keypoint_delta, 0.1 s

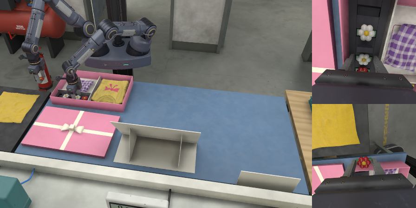R -711 1081 1371, 0 100 0, 16 0 99, 49. L -493 1175 1306, 1 100 0, 15 0 99, 59. Base. Camera 1213, 0 69 73, 100 0 0

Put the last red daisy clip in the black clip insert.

R500500500501500505500500495 L500500500500500505499500494
